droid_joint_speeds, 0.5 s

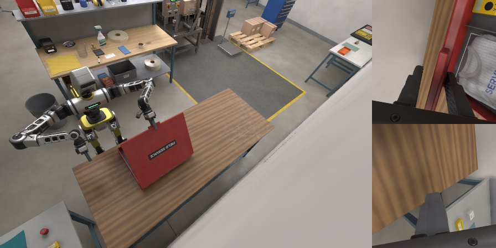R joints 108 58 -103 132 -121 75 -10, 458 -198 286, 64 -1 -76, 76 -1 64, 0. L joints 124 57 -102 100 -101 70 -44, 565 279 440, 72 0 -70, -70 0 -72, 32. Torso joints 483. Base. Camera 1195 -109 1512, -39 45 -80, 62 77 13

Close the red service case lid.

[0.00, 0.00, 0.00, 0.00, 0.00, 0.00, 0.00, 1.00, -0.10, -0.18, 0.01, -0.32, 0.02, -0.09, -0.13, 0.71, 0.000, -0.076, 0.000, 0.000]
